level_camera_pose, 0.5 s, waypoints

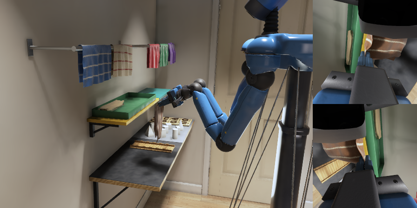R 59 344 1645, -89 44 10, -43 -89 12, 7. L 32 346 1551, -80 45 40, 44 89 -13, 3. Base. Camera 1468, 0 22 98, 100 -2 0
R515586661411544510457411512007 L508587638420545540544589487003 B500500500

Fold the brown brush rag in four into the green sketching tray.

R515582668410543511458410512000 L508583645419544540542590488000 B499500500
